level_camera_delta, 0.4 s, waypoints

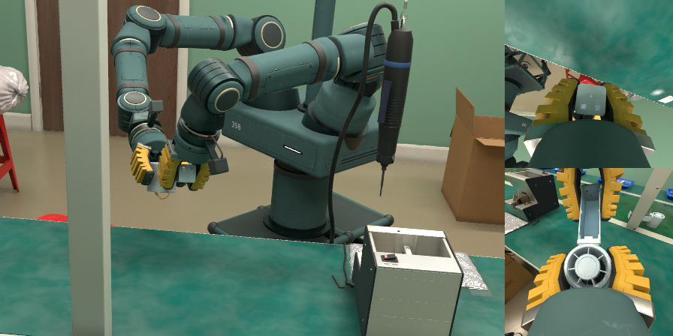R -129 490 1127, 42 34 -84, -84 -22 -50, 51. L -93 460 1053, -27 93 24, -91 -17 -39, 27. Camera 615, 3 38 93, 100 -7 0

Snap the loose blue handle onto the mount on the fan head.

R502500498500501500490 L502499497500500500478
